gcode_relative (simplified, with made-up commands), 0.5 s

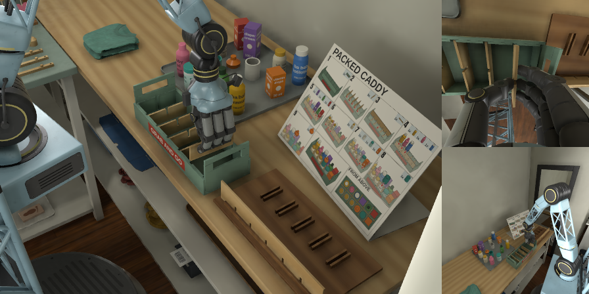R 456 -227 907, -8 -11 -99, -17 -98 13, 0, tips 0 -13 175, 30 9 178, 0 9 178, -30 9 178. Base. Camera -223 -967 1778, 52 53 -67, 72 -70 0

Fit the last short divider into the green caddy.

G91 G1 X1.5 Y-0.7 Z-8.9 A-0.3 B-1.5 C0.0 S0.2
